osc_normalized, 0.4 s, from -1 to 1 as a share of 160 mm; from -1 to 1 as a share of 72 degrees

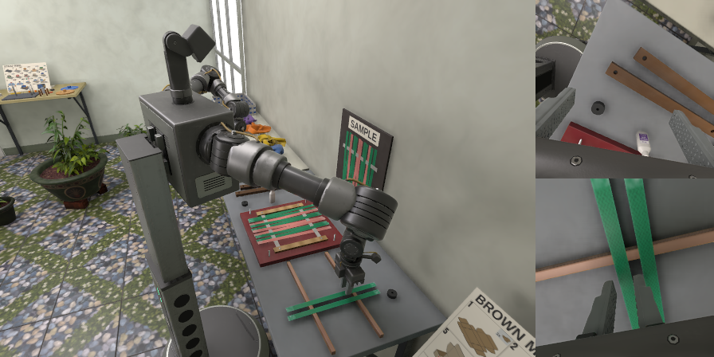R 346 -483 43, 0 1 -100, -30 -96 -1, 21. L 386 296 177, 0 0 -100, 100 0 0, 110. Base. Camera -263 -936 908, 48 72 -51, 82 -57 -3

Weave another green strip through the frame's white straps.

[0.000, -0.002, -0.045, -0.001, -0.003, 0.000, 0.61, 0.000, 0.000, 0.000, 0.000, 0.000, 0.000, -1.00, 0.000, 0.000, 0.000]
